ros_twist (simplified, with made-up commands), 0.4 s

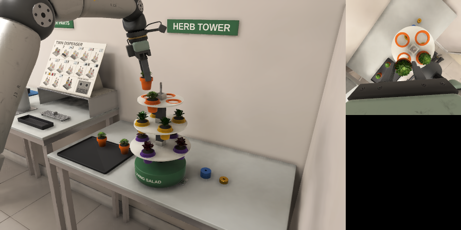R 635 20 386, 14 -15 -98, -71 -71 0, 45. Base. Camera -58 -470 560, 82 45 -35, 49 -87 2

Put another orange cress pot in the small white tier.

twist: {linear: {x: 0.006, y: -0.015, z: -0.021}, angular: {x: 0.00, y: 0.00, z: 0.00}}
gripper: {position: 0.040}
cmd_vel: {linear: {x: 0.000, y: 0.000}, angular: {z: 0.000}}
